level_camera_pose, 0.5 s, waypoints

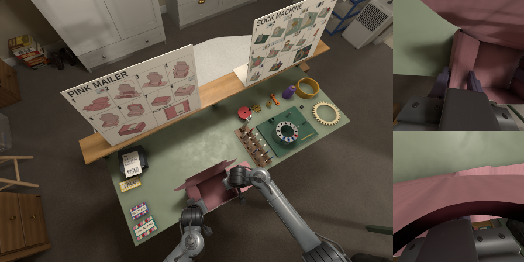R 164 919 95, 0 100 1, 90 0 45, 7. L -1 895 -3, 6 97 22, 89 -15 44, 42. Base. Head 0 68. Camera 944, 0 93 38, 100 0 0
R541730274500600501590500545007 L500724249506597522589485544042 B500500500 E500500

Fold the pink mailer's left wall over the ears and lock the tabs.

R541731273500600500590500545000 L497728248484598511589510544035
